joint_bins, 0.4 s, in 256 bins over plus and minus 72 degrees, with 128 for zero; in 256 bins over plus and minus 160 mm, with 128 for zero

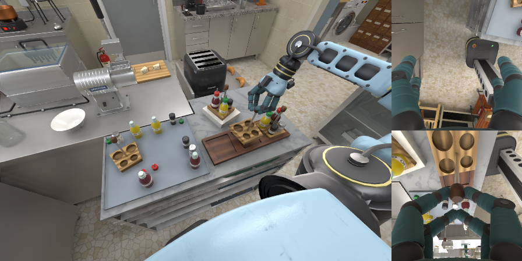R joints 72 105 -69 109 -65 86 16, 352 -430 237, 6 35 -93, -98 18 0, 15, tips 18 -15 130, 19 16 130, -19 5 126, -19 -5 126. L joints 10 120 7 116 -56 92 -64, 357 359 357, 0 0 -100, 0 -100 0, 112, tips 19 66 131, 19 -66 131, -19 -66 131, -19 66 131. Torso joints 800. Base. Head -30 52. Camera 117 -39 613, 53 -31 -79, -50 -87 0

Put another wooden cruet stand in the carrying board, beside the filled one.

124 128 122 125 127 121 121 0 128 127 129 127 129 129 128 129 129 128 128 129 128 128 128 128 128 128 128 255 128 128 128 128 128 128 128 128 128 128 128 128 128 128 128 128 128 128
